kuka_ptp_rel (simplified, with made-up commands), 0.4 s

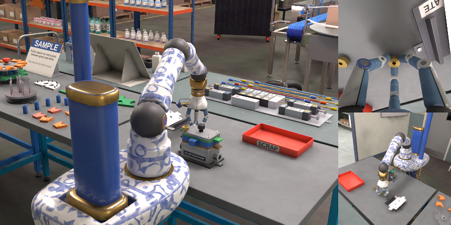R joints -22 58 -4 67 5 56 -14, 617 200 22, 0 1 -100, 86 51 0, 20, tips 0 -19 147, 16 8 146, -15 8 146. Torso joints 579. Base. Camera -877 -813 784, 73 57 -36, 62 -79 1

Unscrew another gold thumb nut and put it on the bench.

PTP_REL {A1 -0.37, A2 0.42, A3 -0.27, A4 0.38, A5 -0.24, A6 -0.96, A7 0.41}
GRIP(4.7)
